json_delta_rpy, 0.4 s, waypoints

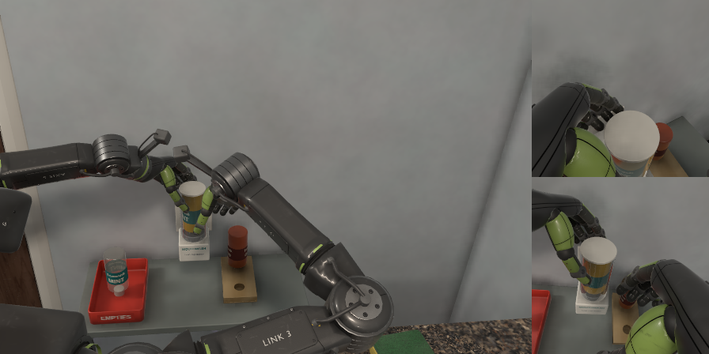R 491 -220 286, 5 40 -92, 99 -14 0, 68, tips 15 5 125, 21 88 126, 4 88 125, -13 89 121, -27 91 109. L 600 -160 262, 2 -58 -81, -100 -4 0, 80, tips 15 2 124, 22 -94 126, 4 -92 126, -13 -87 122, -28 -91 108. Camera -377 -402 926, 85 6 -52, 10 -99 4

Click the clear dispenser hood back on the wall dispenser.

{"right": {"position": {"x": 0.3, "y": 0.4, "z": -0.1}, "grip": 0.72, "thumb": {"thumb_x": -0.3, "thumb_y": -0.5, "thumb_z": 0.0}, "index": {"index_x": -0.1, "index_y": -0.4, "index_z": -0.1}, "middle": {"middle_x": 0.0, "middle_y": 0.2, "middle_z": 0.0}, "ring": {"ring_x": 0.1, "ring_y": -0.1, "ring_z": -0.2}, "little": {"little_x": 0.1, "little_y": 0.2, "little_z": 0.3}}, "left": {"position": {"x": -16.2, "y": 36.3, "z": 52.7}, "rotation": {"roll": 0.0, "pitch": 0.1, "yaw": 0.0}, "grip": 0.83, "thumb": {"thumb_x": -0.2, "thumb_y": -1.8, "thumb_z": 0.2}, "index": {"index_x": -0.8, "index_y": 0.1, "index_z": -0.1}, "middle": {"middle_x": 0.5, "middle_y": -2.9, "middle_z": -0.2}, "ring": {"ring_x": 0.1, "ring_y": -6.5, "ring_z": -0.9}, "little": {"little_x": 0.2, "little_y": -4.5, "little_z": -1.6}}}
